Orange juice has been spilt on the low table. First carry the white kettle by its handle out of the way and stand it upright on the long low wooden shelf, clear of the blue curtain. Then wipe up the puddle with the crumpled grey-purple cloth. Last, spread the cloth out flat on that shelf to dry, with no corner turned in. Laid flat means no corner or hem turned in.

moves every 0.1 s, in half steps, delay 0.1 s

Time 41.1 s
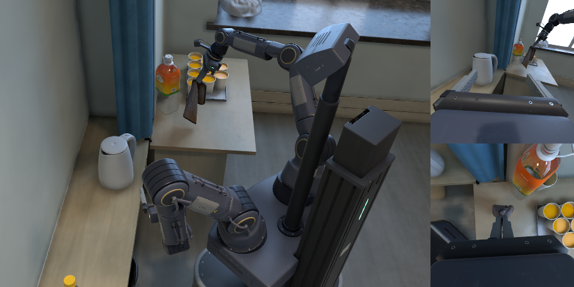C542 R502788664459591498495500600003e585724616 L475789512471507595596496529110e484708442

hold
hold
hold
hold
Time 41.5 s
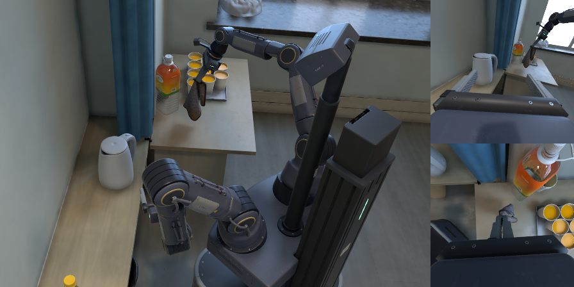C542 R501788664459591498494500600003e585724616 L475789512471507595596496529110e484708442

hold
hold
hold
hold
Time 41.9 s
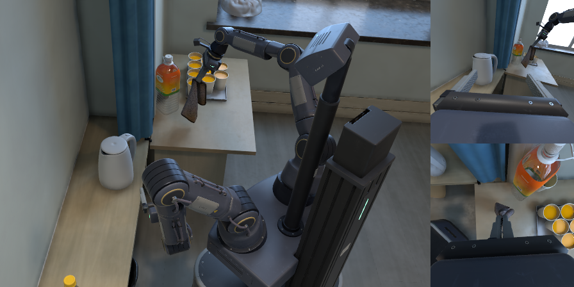C542 R501788664459591498494500600003e585724616 L475789512471507595596496529110e484708442

hold
hold
hold
hold
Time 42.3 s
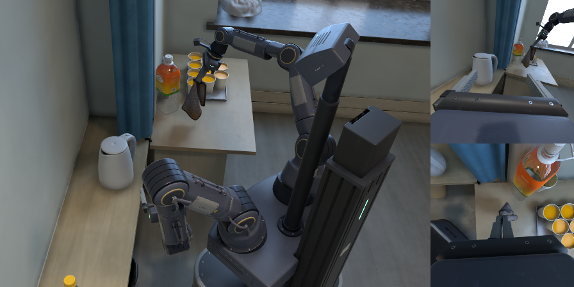C542 R501788664459591498494500600003e585724616 L475789512471507595596496529110e484708442

hold
hold
hold
hold
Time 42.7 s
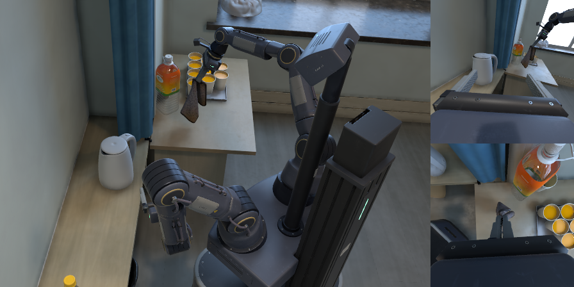C542 R501788664459591498494500600003e585724616 L475789512471507595596496529110e484708442

hold
hold
hold
hold
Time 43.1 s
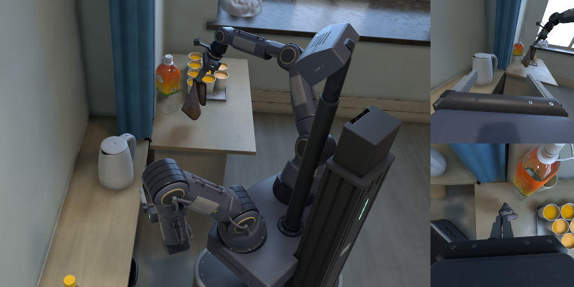C542 R501788664459591498494500600003e585724616 L475789512471507595596496529110e484708442

hold
hold
hold
hold
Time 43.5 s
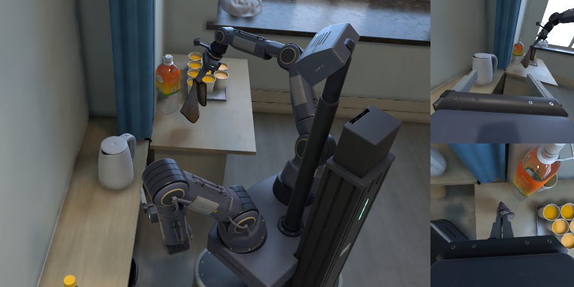C542 R501788664459591498494500600003e585724616 L475789512471507595596496529110e484708442

hold
hold
hold
hold
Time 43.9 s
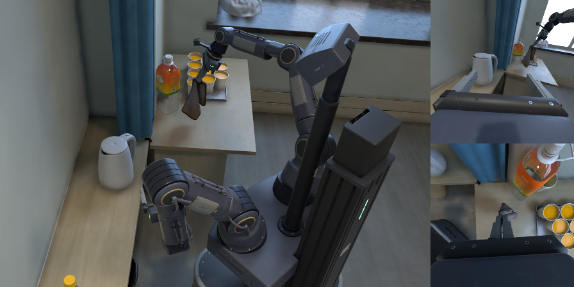C542 R501788664459591498494500600003e585724616 L475789512471507595596496529110e484708442

hold
hold
hold
hold
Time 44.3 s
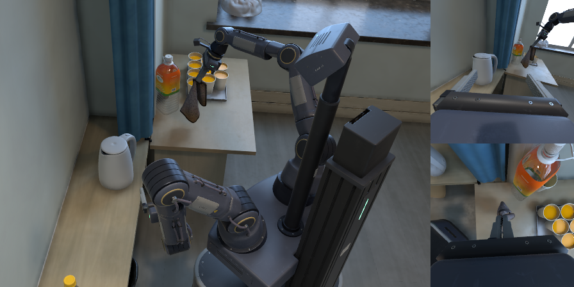C542 R501788664459591498494500600003e585724616 L475789512471507595596496529110e484708442

hold
hold
hold
hold
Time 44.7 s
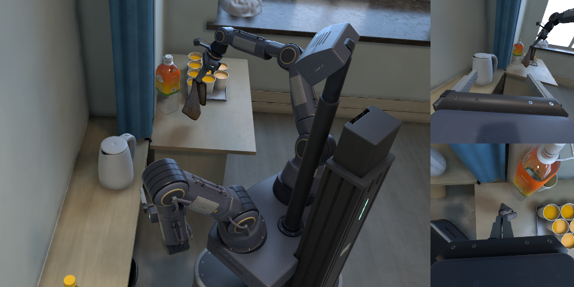C542 R501788664459591498494500600003e585724616 L475789512471507595596496529110e484708442

hold
hold
hold
hold
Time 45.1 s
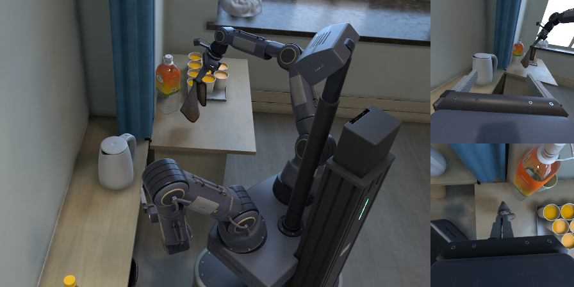C542 R501788664459591498494500600003e585724616 L475789512471507595596496529110e484708442

hold
hold
hold
hold
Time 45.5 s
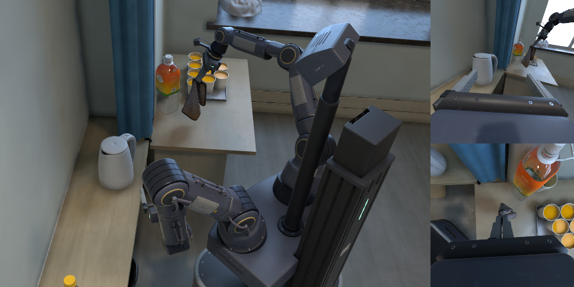C542 R501788664459591498494500600003e585724616 L475789512471507595596496529110e484708442

hold
hold
hold
hold
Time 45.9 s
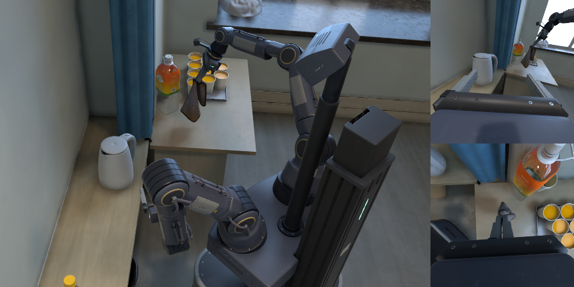C542 R501788664459591498494500600003e585724616 L475789512471507595596496529110e484708442

hold
hold
hold
hold
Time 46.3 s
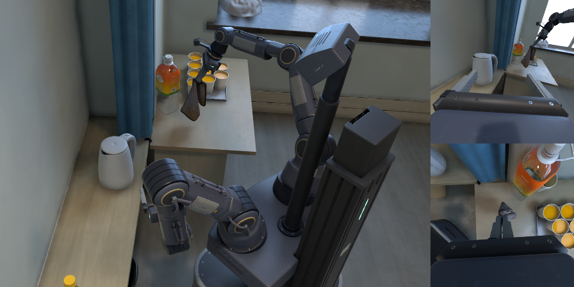C542 R501788664459591498494500600003e585724616 L475789512471507595596496529110e484708442

hold
hold
hold
hold
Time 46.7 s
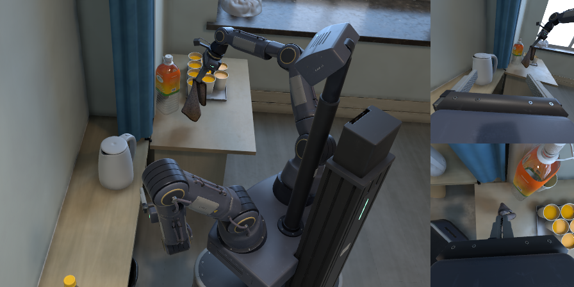C542 R501788664459591498494500600003e585724616 L475789512471507595596496529110e484708442

hold
hold
hold
hold
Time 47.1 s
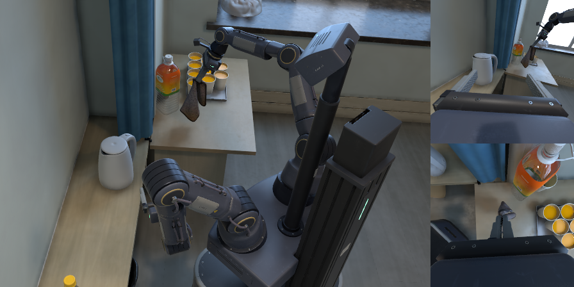C542 R501788664459591498494500600003e585724616 L475789512471507595596496529110e484708442

hold
hold
hold
R505540482500508500500
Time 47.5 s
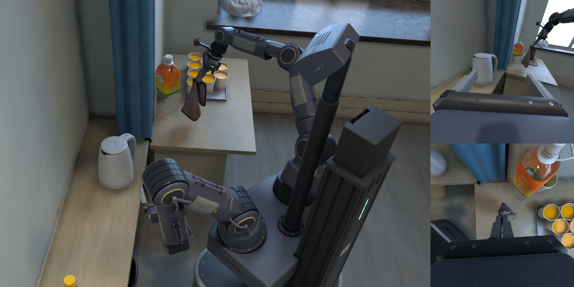C542 R501788664459591498494500600003e585724616 L475789512471507595596496529110e484708442

R508580467500516500500
R512602461500520500500
R510598462500520500500e505502502
R511602459500520500500e497508504
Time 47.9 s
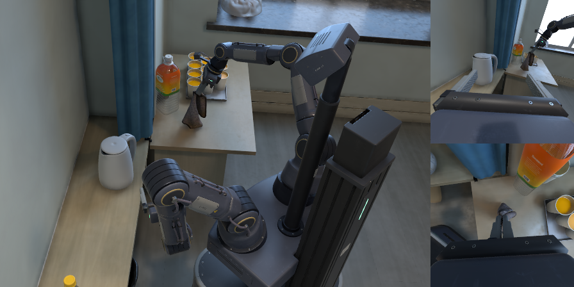C542 R503804658460591502505500600003e587722615 L475789512471507596596496529110e484708441

R509598460500518500500e488510504
R507592461500516500500
R503584461500512500500
R498570465501508502500
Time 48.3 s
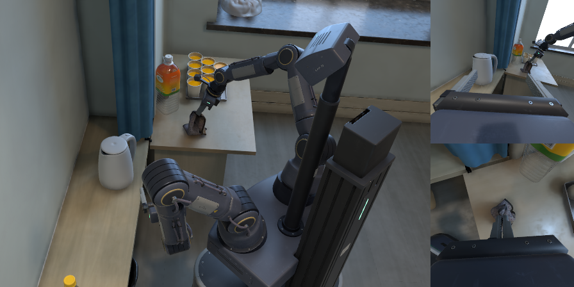C542 R504824650460591507517500598003e584724616 L475789512471507596596496529110e484708441

R497562466
R495556467e463514494
R495558467e455516491
R494554465
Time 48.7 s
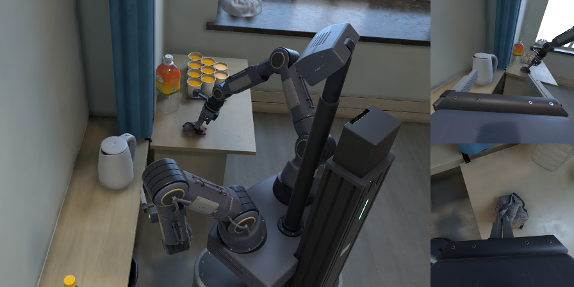C542 R503837643460591508520500598003e578727616 L475789512471507595596496529110e484708442

R494546465
R495536462e462508485
R495524467
R497510479
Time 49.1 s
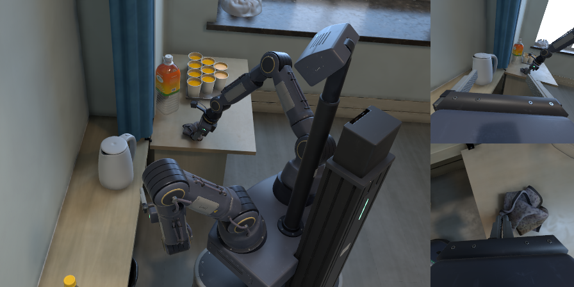C542 R502846636460591508520500598003e570730614 L475789512471507595596496529110e485708442

hold
hold
hold
R504462513
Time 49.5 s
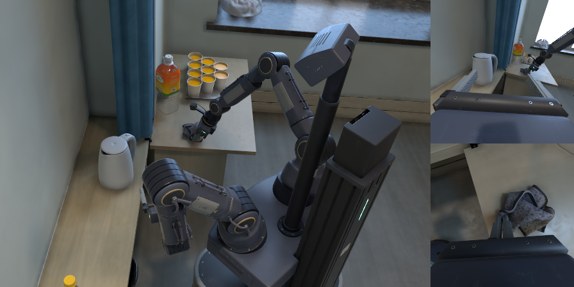C542 R501846635459591509520500598003e568730612 L475789512471507596596496529110e485708442

R508422530
R509396540
R510396542
R510396544e542460490
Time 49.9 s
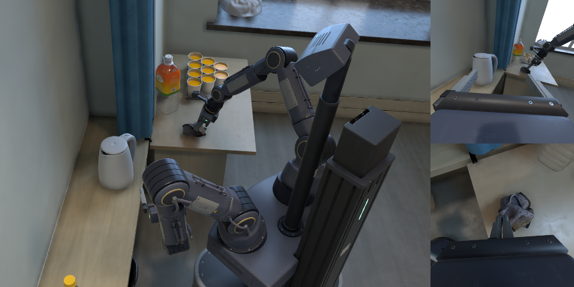C542 R503832640460591508520500598003e573723611 L475789512471507596596496529110e485708442

R511398550e540468491
R514404556e536478496
R513410563e527488500
R516418573e519498506
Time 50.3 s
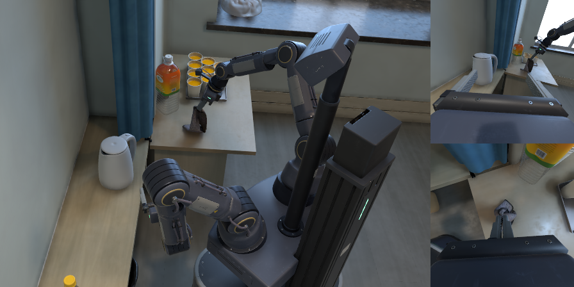C542 R505811651460591508520500598003e582716609 L475789512471507596596496529110e485708442

R517426579e512508512
R519430584e506518517
R518432587e499526521
R518436587e489536523
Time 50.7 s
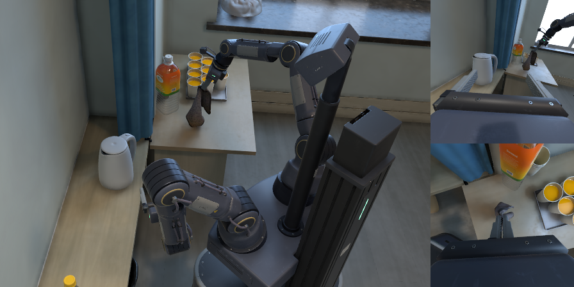C542 R508797667460591508520500598003e585717611 L475789512471507596596496529110e485708442

R518444582e483542524
R510498539e491530518
R500552496e500512509
R492590461e504500503
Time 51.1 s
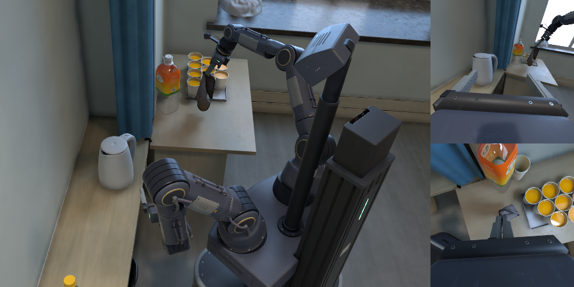C542 R511791679460591508520500598003e583724615 L475789512471507595596496529110e485708442

R490598449e501500502
R490598443e496504502
R490600438e490508503
R488594435e483510502
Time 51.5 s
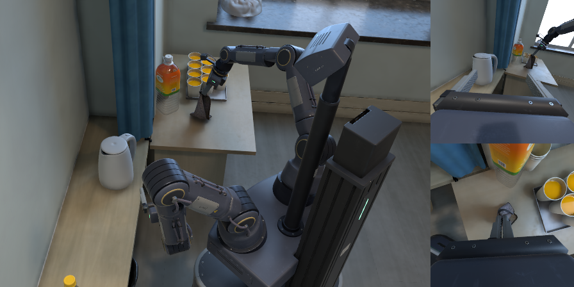C542 R509812669460591508520500598003e584724615 L475789512471507595596496529110e485708442

R486590431e479512502
R484586427e473516500
R486584427e468518498
R488572430e466516494
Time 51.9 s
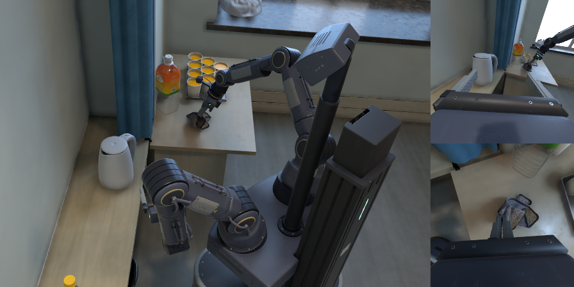C542 R506830655460591508520500598003e579726616 L475789512471507595596496529110e484708441

R488560435e465514493
R489550441e467512492
R489546441e463510489
R491534444e464506486
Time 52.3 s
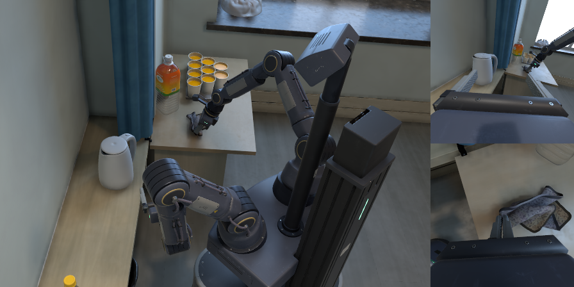C542 R503843642460591508520500598003e573729614 L475789512471507596596496529110e485708442

R491520455e473500486
R496510473e485500492
Re494502496
hold
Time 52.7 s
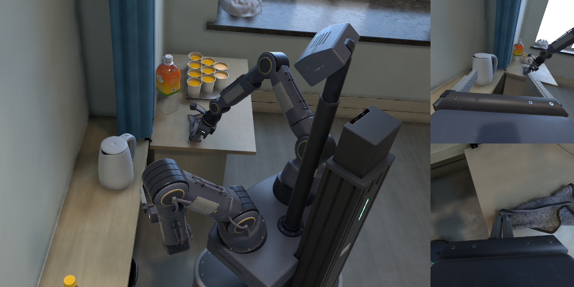C542 R501846635459591509520499598003e567729612 L475789512471507596596496529110e484708441

hold
hold
hold
hold
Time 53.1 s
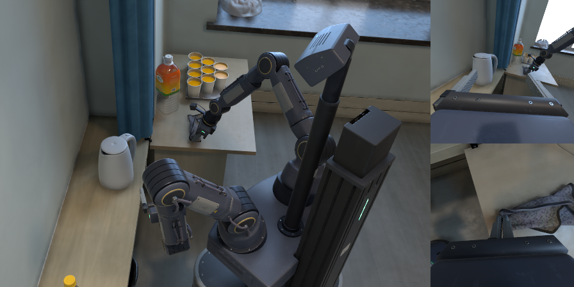C542 R501846635459591509520499598003e567729612 L475789512471507596596496529110e485708442

R501504493499500498512 L482498540492492497489
R500504487499500498527 L465498582482484495477
R498504483 L460496604479482493500
R499498485 L460496600478480491466
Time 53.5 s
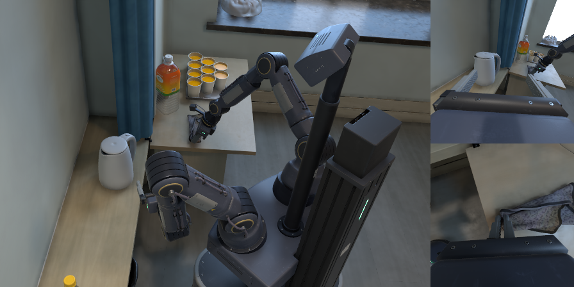C542 R501847633460591509520499598014e566729611 L470789522465515593593497536105e485705446

R502478490 L462498599478478491500
R501458493 L465498597478480491481
R503458496499500503500 L480498568483486493500
R508474503 L492498538491492495500
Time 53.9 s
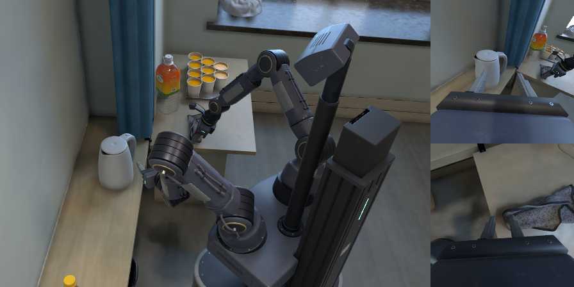C542 R501841631460591509520500598030e566725608 L462789542455531584587497548064e486700458

R511484504500500504500 L496500520495494498500
R508484503 L496500520495494498500
R510486502502500504500 L498500519495496498500
R511486504502500504500 L500504518496496495500e502494526
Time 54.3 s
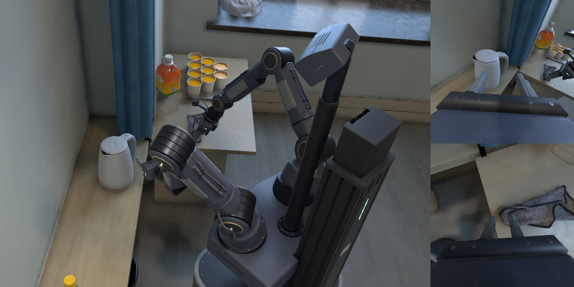C542 R503838631458590508520500598030e570722609 L461789547452535580585498552064e487699463

R511486504 L502506517496496495500e515484548
R509486505500500504500 L500502518495496498500e533472566
R508484503 L498502519495496498500e544470576
R511484504500500504500 L497502517496496495500e550472580
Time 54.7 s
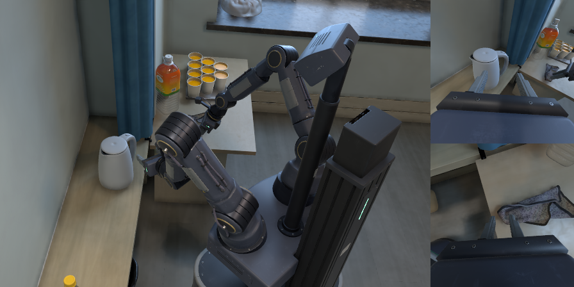C542 R504835632455589509520500598030e574721609 L461790551451539578584498555064e490696472

R511486504502498504500 L497500517496496497492e559474583
R514484506503498505500 L499500521494494496500e571480590
R520480508502500508500 L501500524494494496500e585486596
R523476511501500511500 L501500524494492496500e588492593
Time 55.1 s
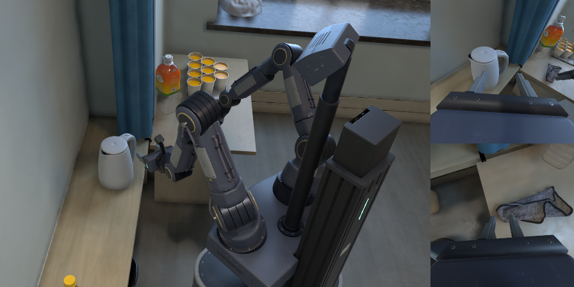C542 R507832633452587510519500598030e579719610 L460791555450544575582497557064e501691488

R525476510501498511500 L501500524494492496500e583500582
R522476509503498510500 L501502524494492496500e574506568
R522478509503500510500 L503504525491494495500e567510559
R528474511501500511500 L505506529490492494494e569514555
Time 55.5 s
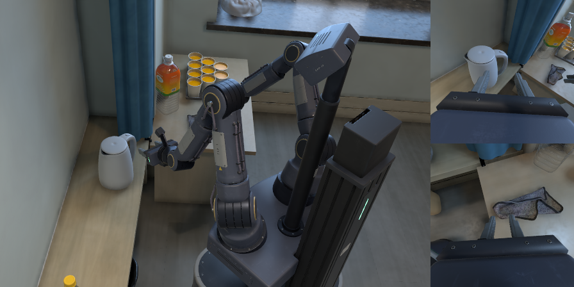C542 R512828636446584510519500598030e589718613 L460791560447548570579497561056e518691505

R549458518503498519500 L510512544488486488500e587522564
R569444526504498527500 L518518558483480484495e593528561
R582440531506498530500e669532504 L525520564480478481500e576526545
R586442529506498530500e669542490 L530524561479478479494e551522531
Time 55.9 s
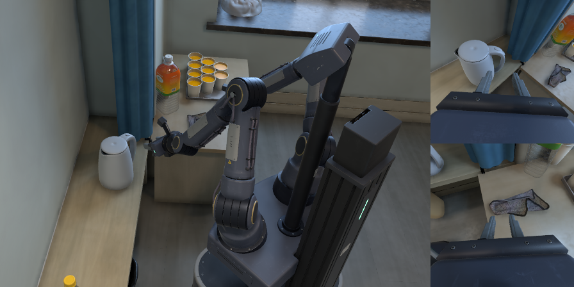C542 R522819640435575512518500598030e610720616 L463794570446560559572497570045e534694517

R589448527506498530500e667556476 L536528560480478478500e526520525
R593452526505498533500e662570463 L542530562480478478493e503518525
R600454527505498533500e656582450 L548534570480476477500e483518529
R600456527505500533503 L551536573482476478500e463522534
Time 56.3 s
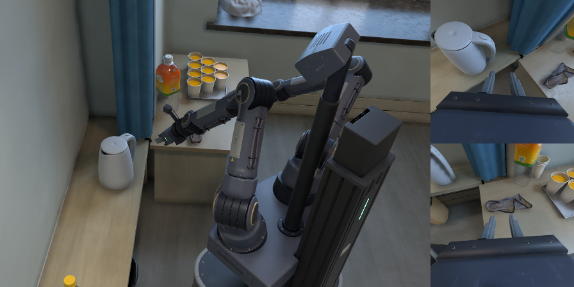C542 R541809646420559514517500599030e643729611 L470800583448575541560498580032e541699523

R605458528505500533500 L559540578485476478500e453530541
R604460525505500533500 L560542577487478482500e451538546
R575470517505500524500 L564542580489478483500e455548553
L565540577493480486500e462554554
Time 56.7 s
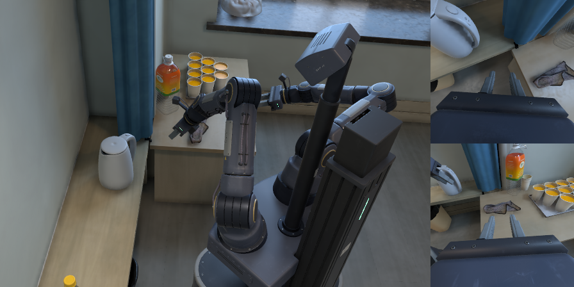C542 R562801651410540516517500598033e669746597 L482808600454585524545499589032e533705531

R502496499 L566542579494482487500e466564557
L565542577497484490500e469572555
L567544578497484490500e472584556
L567544578497482490500e479596557
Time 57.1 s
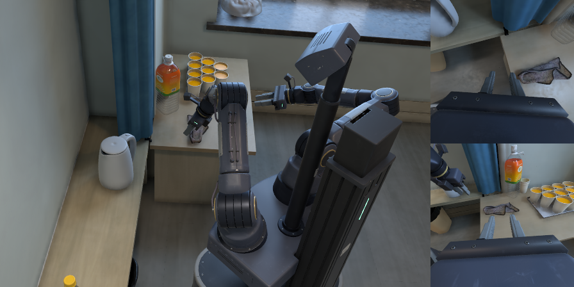C542 R563800652409538516517500599033e672749594 L496817616458590515533500594032e526717542

L566542579497482490500e495610558
L564538576498484492500e510620553
L546528553499490494500
L518510522
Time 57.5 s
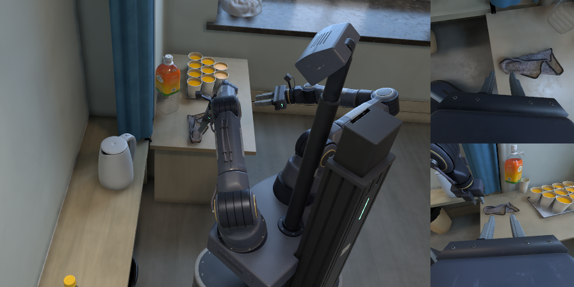C542 R563800652409538516517500599033e672749594 L509826632463593507521501598032e525739554

L502498504
L500498500503500501500
L500498500
hold
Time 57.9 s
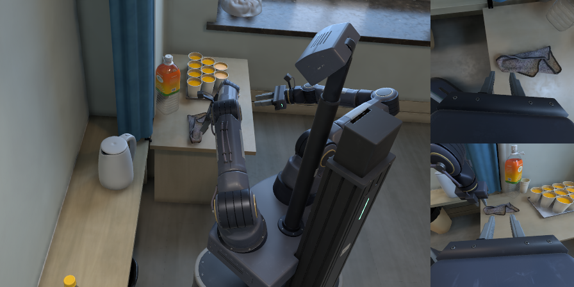C542 R563800651409538516517500599033e672749594 L510827633463593507520500598032e526744556

hold
hold
L499496498
hold
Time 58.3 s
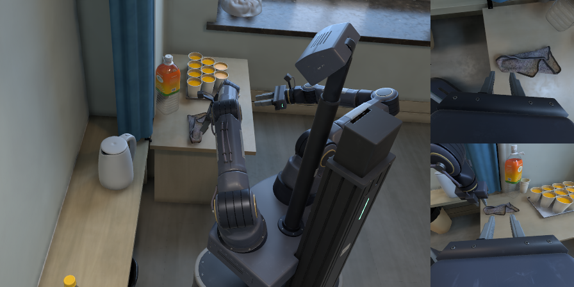C542 R563800651409538516517500599033e672749594 L510827633463593508520500598032e526744556

L500496496
hold
hold
hold
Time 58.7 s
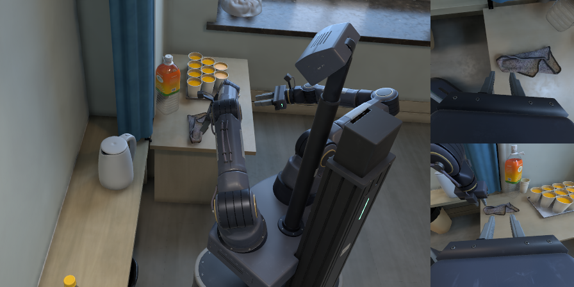C542 R563800651409538516517500599033e672749594 L510826633463593508520500598032e526743555

L487528497500490500500
L473558495500482500497
L467578492500478500500
L470570493502480499500
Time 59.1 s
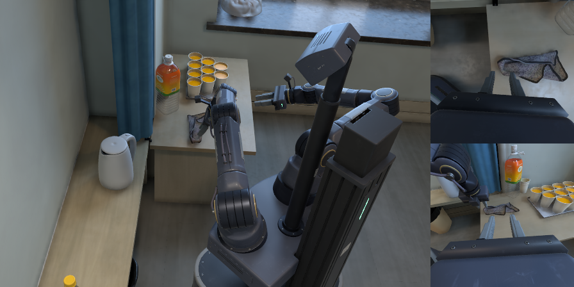C542 R563800652409538516517500599033e672749594 L506834632463593504512501599032e525749557

L479552495502488499500
L485536496
L491524500
L493522499
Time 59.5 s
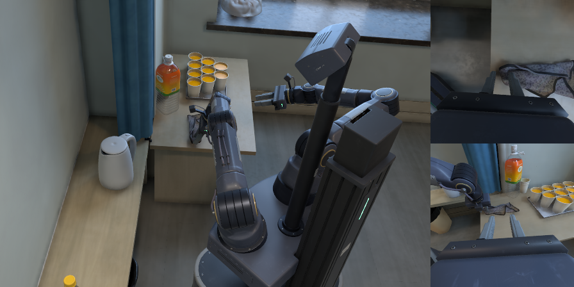C542 R563800651409538516517500599033e672749594 L503844632463593502505500600029e523759558

L497514499
hold
hold
L499500498500500500488
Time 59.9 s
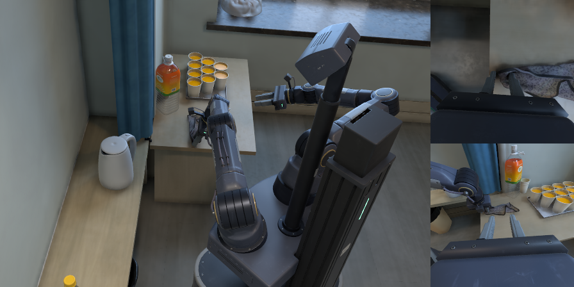C542 R563800651409538516517500599033e672749594 L502847632463593502505500600029e523761558

hold
hold
hold
L501498497500500500497
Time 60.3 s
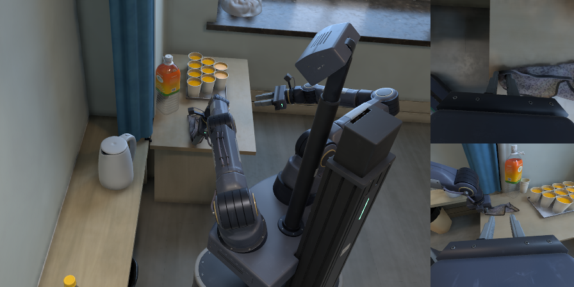C542 R563800651409538516517500599033e672749594 L502847632463593502505500600017e523762558

hold
hold
L499500498500500500493
hold
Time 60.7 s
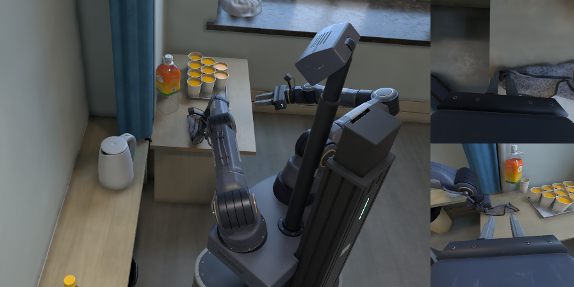C542 R563800651409538516517500599033e672749594 L502847632463593502505500600007e523761558

hold
hold
hold
hold
